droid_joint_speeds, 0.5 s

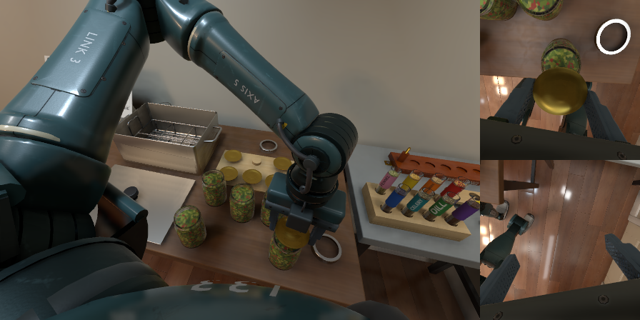R joints 97 67 -80 113 -80 104 6, 396 -299 250, -1 1 -100, 68 -74 -1, 110. L joints 119 24 -117 127 -75 64 103, 312 66 160, 0 0 -100, 17 -98 0, 64. Torso joints 407. Base. Head 33 43. Camera 98 46 520, 61 40 -68, 55 -83 0

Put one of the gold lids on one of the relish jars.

[0.00, 0.00, 0.00, 0.00, 0.00, 0.00, 0.00, 0.00, -0.17, -0.04, -0.15, -0.09, -0.23, -0.11, 0.00, 0.54, 0.000, 0.000, 0.000, 0.000, 0.00, 0.00]
